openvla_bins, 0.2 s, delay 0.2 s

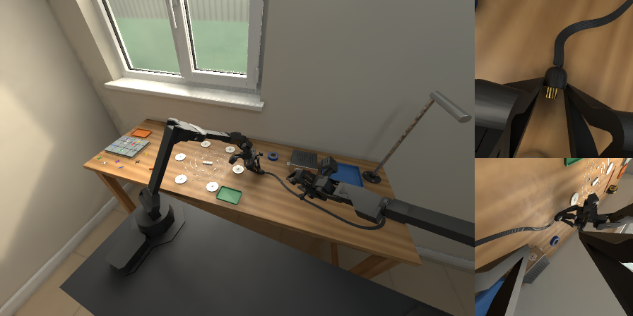R 224 96 685, -37 -1 93, -77 -56 -31, 66. L 112 70 919, 47 77 44, -16 56 -81, 26. Camera 1512, 0 -73 -68

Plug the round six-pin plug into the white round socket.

123 124 137 141 130 97 255 128 122 121 127 128 129 87
